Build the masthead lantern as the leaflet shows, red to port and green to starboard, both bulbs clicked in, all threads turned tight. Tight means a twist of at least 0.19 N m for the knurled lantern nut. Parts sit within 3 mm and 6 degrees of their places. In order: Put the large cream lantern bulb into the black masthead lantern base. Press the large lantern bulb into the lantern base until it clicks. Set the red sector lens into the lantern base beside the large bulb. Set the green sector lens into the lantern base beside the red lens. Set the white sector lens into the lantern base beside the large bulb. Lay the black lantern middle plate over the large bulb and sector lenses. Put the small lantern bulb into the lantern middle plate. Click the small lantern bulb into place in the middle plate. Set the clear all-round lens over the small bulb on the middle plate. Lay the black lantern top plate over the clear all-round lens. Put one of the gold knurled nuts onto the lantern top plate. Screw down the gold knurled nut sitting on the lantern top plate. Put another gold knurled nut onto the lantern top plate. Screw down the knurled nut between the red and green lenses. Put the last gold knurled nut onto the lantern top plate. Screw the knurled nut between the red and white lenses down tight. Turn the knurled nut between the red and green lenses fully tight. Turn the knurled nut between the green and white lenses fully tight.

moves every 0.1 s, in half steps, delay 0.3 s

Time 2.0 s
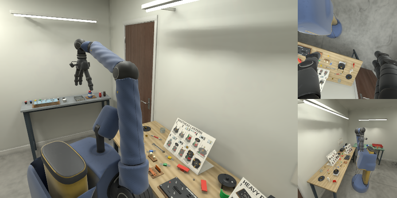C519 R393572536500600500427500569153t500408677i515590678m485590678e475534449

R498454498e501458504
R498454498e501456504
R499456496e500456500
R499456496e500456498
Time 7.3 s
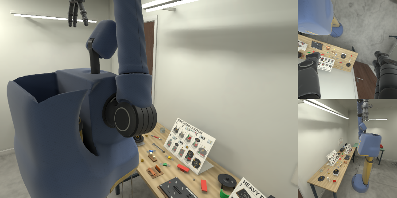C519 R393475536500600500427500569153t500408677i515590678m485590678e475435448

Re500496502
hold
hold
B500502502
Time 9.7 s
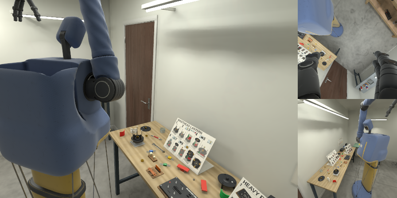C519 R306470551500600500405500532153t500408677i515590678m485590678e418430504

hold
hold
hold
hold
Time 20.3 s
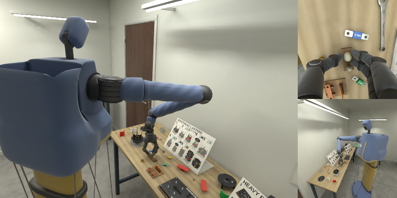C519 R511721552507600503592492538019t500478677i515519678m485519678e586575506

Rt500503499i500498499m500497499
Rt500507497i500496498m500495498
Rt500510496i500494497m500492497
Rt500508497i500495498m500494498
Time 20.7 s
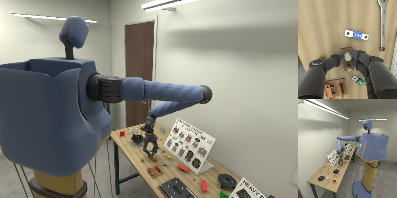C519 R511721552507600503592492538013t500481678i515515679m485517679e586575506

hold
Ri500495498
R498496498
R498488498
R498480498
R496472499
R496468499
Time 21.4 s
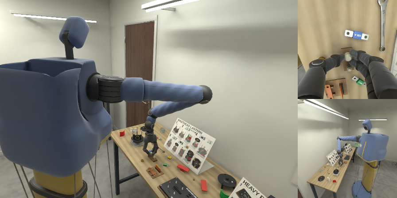C519 R512721552507600503592492538012t500482677i515515678m485516679e586575506

R498464498
R498462498
R498466500
R496476501
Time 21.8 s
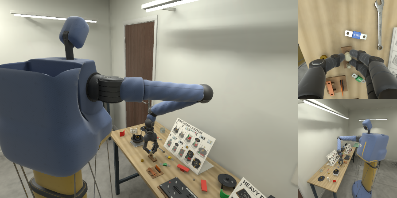C519 R511715552507600503592492538012t500482677i515515678m485516679e587572504

R496488499
R498494498
hold
hold
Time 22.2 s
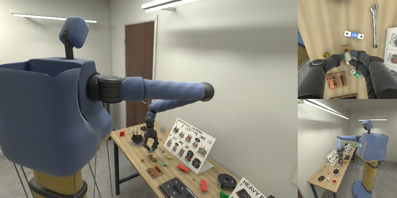C519 R511710552507600503592492538012t500482677i515515678m485516679e587570503

R494486501
R493472505500500502500
R486454515503502506500e507474480
R480442524505504505500e506470487
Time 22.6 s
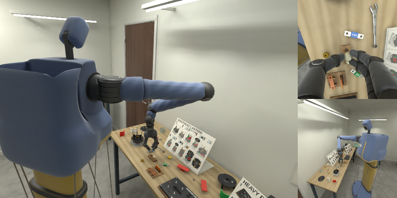C519 R511709552507600503592492538012t500482677i515515678m485516679e587569503

R470428536503504506500e498462513
R461420550499504504500
R454414561496506503500m500493497
R448408571498508500500t500508497i500494498
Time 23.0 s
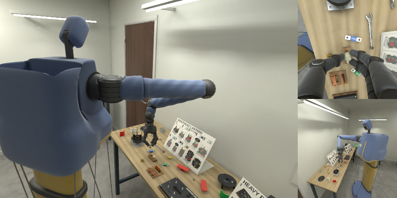C519 R508698557503600506593495536012t500482677i515515678m485516679e587563504

R445418575498508498500t500509496i500493497m500492497
R442430580495508497500t500510496e455450598
R439450587493508495500e440458615
R439468589493506495500e432470614
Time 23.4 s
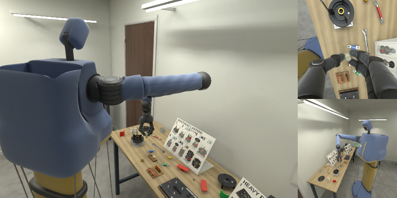C519 R498681571503600504595496531011t500482677i515515678m485516678e581553519

R442490584493506495500e432478604
R453502574497504496500e437468585
R462510558501502496500e445476567
R470510544506502497500e465494543
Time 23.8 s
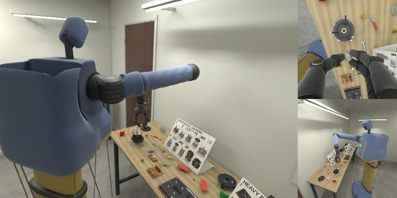C519 R487674589506600498596495526011t500482677i515515678m485516678e568545544

R477508529
R486506521504502499500
R490504510504500499500
hold
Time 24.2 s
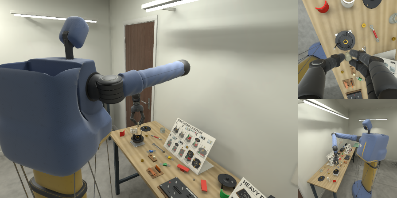C519 R481676600508600500597492525011t500482677i515515678m485516678e558542555

hold
hold
hold
hold
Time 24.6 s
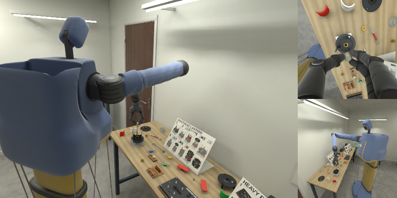C519 R480677601508600501597492525011t500482677i515515678m485516678e557543556

hold
R500496498
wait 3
R494500503496502499500
R491506508493504495500
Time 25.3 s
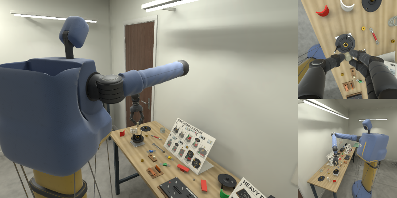C519 R480677601508600501597492525011t500482677i515515678m485516678e558543556

R490520514490506492500
R490538514490506492500
R494558509493504495500
R498570500
R499570496
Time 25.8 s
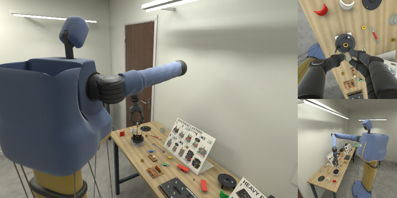C519 R479680603512599496597490522011t500482677i515515678m485516678e551545563

R499562496e492544510
R498550498e493534507
R496540501e495530505
R496528499
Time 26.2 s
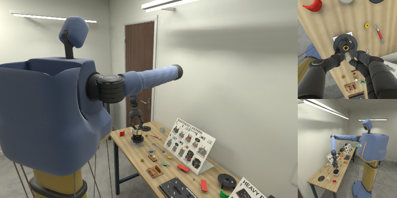C519 R479695604513599493597489521011t500482677i515515678m485516678e549555567

R498520498
R498516498
R498514498
R498508498
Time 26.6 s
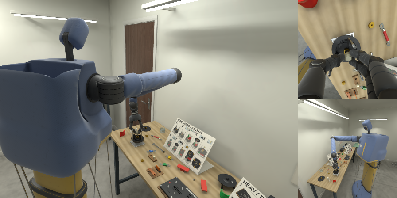C519 R479703604513599493597489521011t500482677i515515678m485516678e548559568

hold
Rt500508497i500494498m500493497
Rt500507498i500496499m500494498
Rt500505498i500497499m500495498
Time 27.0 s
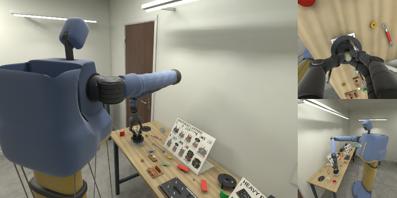C519 R479706604513599493597489521011t500482677i515515678m485516678e548561568

Rt500502499i500499499m500498499
Rt500499500i500501500m500501500
Rt500498500i500502500m500502500
Rt500497500i500503500m500504500
Rt500496500i500504500m500505500
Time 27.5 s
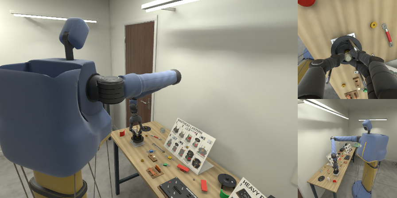C519 R479706604513599493597489521013t500481677i515516678m485516678e548561568

Rt500496499i500505500m500508500
Rm500508501
Rt500498500m500508501
Rm500507501
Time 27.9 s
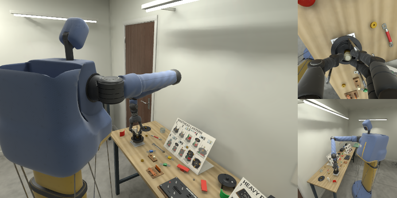C519 R479706604513599493597489521019t500477677i515519678m485517677e548561568

R498496498i500501500m500506501
R498488498
R500480498t500501500m500502501
R504480497503498506500t500504499i500497499m500497500
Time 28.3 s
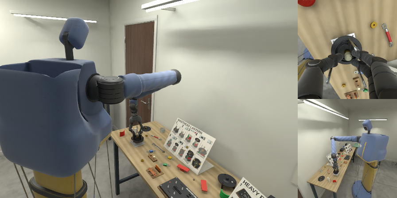C519 R479706604513599493597489521025t500475677i515522678m485523677e548561568

R507482497506498511500t500509497i500493498m500492498
R511484496506496513500t500513496i500490497m500489497
R510484498507496515500t500498501i500503501m500500501
R506488499506498513500
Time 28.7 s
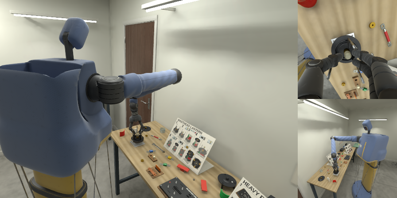C519 R480703604510599495597491522024t500477676i515521678m485524678e552559563

R504490499504498509500m500505502
Rm500502500
Ri500501500
Rt500499500
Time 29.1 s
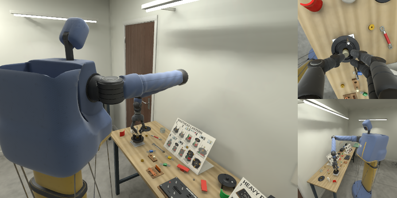C519 R482700604501600499597499524021t500478676i515521678m485521678e560559555

Rt500505500i500495500m500495500
Rt500505500
Rt500505500i500495500m500495500
Rt500505500i500495500m500495500
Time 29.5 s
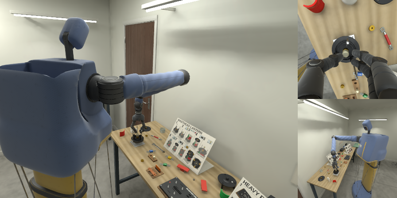C519 R482700604500600500597500524023t500477677i515522678m485522678e560559555

Rt500505500i500495500m500495500
Rt500505500i500495500m500495500
Rt500505500i500495500m500495500
Rt500505500i500495500m500495500
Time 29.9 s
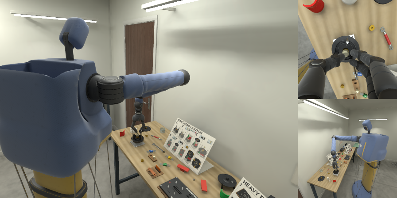C519 R482700604500600500597500524010t500483677i515516678m485516678e560559554

Rt500505500i500495500m500495500
Rt500504498i500496498m500496498
R498500498t500516492i500487494m500487494
R498506498t500528483i500477488m500477488
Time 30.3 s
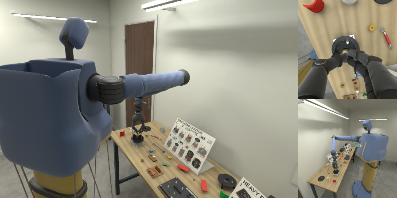C519 R482700604500600500597500524000t500490677i515510678m485510678e560559554

R498510498t500531480i500474486m500474486
R498512498t500525485i500480490m500480490
R498512498t500518489i500486493m500485493
R498512498t500512492i500490495m500490495
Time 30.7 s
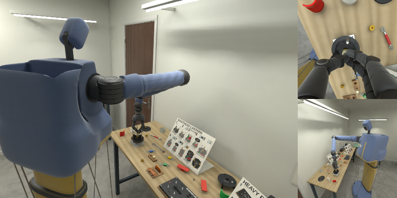C519 R482701604500600499597500524000t500496674i515504676m485504676e560560555

R498518498t500506496i500494497m500494497
R498522498t500500499i500499499m500499499
R498526498t500512493i500489495m500489495
R498530498t500524483i500478487m500478487
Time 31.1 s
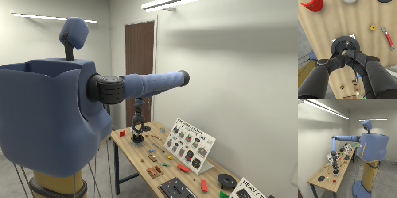C519 R482703604500600500597500524000t500497673i515505676m485505676e560561555

R498530498t500525482i500474485m500474485
Rt500522486i500477487m500477487
Rt500519489i500478488
Rt500517490i500479489m500479489
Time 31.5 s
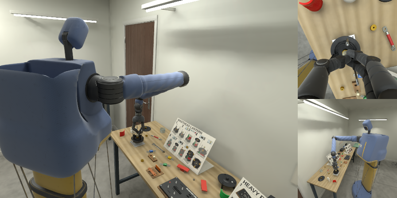C519 R482704604500600499597500524000t500501668i515505675m485504675e559563556

Rt500518490i500478489m500478489
R490506492t500518489i500477488m500477488
Rt500519488i500475487m500476487
Rt500519487m500475486
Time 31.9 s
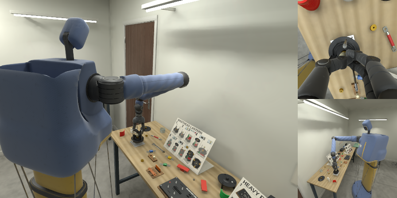C519 R483706605500600500597500524000t500504667i515505675m485504675e560563555

Rt500520487i500473486m500474486
R491512494t500521486i500473485m500473486
Rt500518488i500476487m500476488
Rt500520485i500473485m500474485
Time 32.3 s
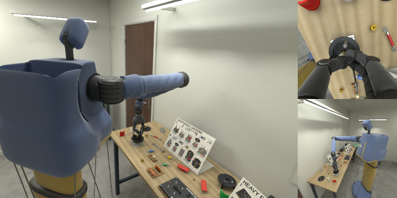C519 R483706604500600500597500524000t500505668i515505676m485505675e560563555

R498498498500500500500t500519484i500474485m500474485
hold
Rt500519484i500475486m500475486
Ri500476486m500476486
Rt500519484i500477487m500477487
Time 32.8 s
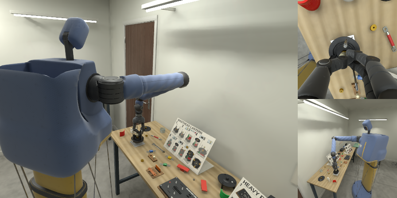C519 R483706605500600500597500524000t500504669i515504676m485504675e560563555

Rt500517484i500478487m500478487
R495492497t500513488i500483491m500483491
R493482497t500508492i500487494m500487494
R493472497t500504495i500492497m500492497
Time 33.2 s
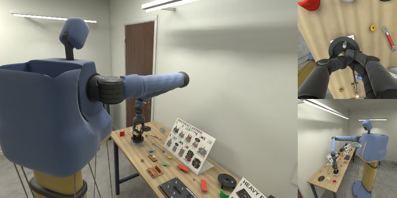C519 R483706605500600500597500524000t500504668i515504675m485504675e560563555

R491468496t500501498i500496499m500496499
R489472494t500498500i500501501m500501501
R486478490t500485504i500513504m500513504
R487486494t500473506i500524505m500524505
